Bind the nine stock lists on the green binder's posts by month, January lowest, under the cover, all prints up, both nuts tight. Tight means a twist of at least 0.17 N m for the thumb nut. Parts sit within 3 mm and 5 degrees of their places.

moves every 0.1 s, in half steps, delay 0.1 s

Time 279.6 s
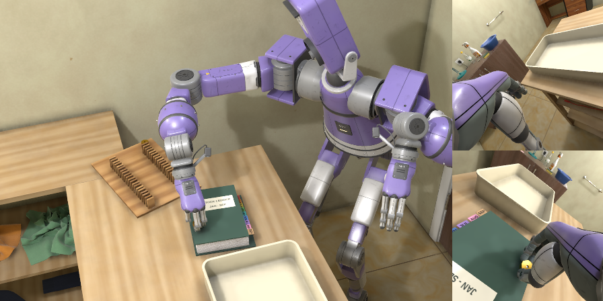C538 R467825583501600500527500404014t518532624i523560624m506562625r490543556e458774680 L592789555500600500532500595096t515512623i521394624m504394625r487393622e668776582

R496500499500522500500
R496500501500526500500
R496500501500528502500t502520493i498494498
R496500499500528502500
R496500499500526500500e499488504
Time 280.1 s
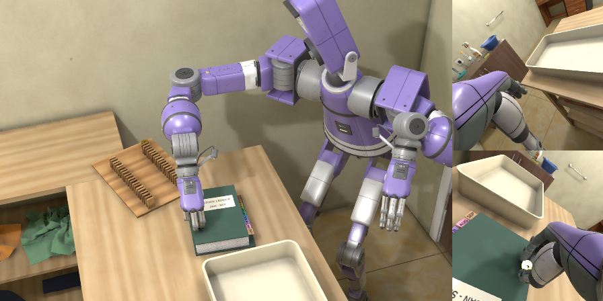C538 R468824583500600499507499400014t516532624i524559625m506563625r490543556e457773682 L592789555500600500532500595096t515512623i521394624m504394625r487393622e668776582

R494500501500520500500
R494500501502512500500
hold
hold
R494500501500510500500
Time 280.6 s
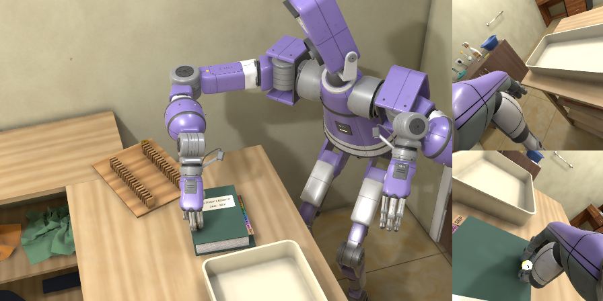C538 R468824583501600500495500400015t516532624i523559625m506563625r490543556e457771682 L592789555500600500532500595096t515512623i521394624m504394625r487393622e668776582

R494500501500520500500
R496500501502528500500t502520493
R496500501502534502500
R494500501502532502500
R494500501500526500500
